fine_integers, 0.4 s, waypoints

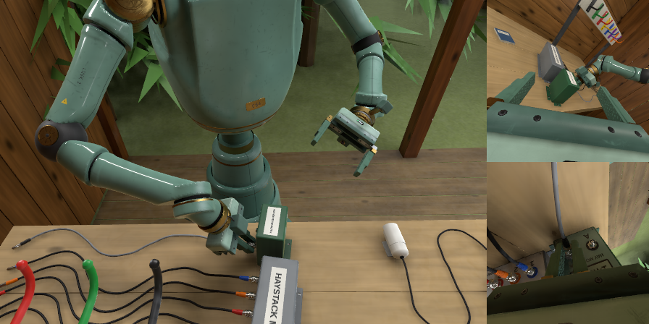R 416 -178 50, 16 47 -87, -77 61 19, 14. L 395 74 193, 45 -89 -12, -79 -45 41, 110. Base. Camera 792 -362 694, -66 32 -68, 48 88 -5
41646,-17842,4957,-11256,24946,5271,1414,39526,7371,19299,17368,-6120,11770,11000,0,0,0

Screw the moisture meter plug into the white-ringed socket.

41819,-18116,4817,-9213,26054,13035,10,39480,7367,19340,17363,-6132,11776,11000,-7,-6,-3
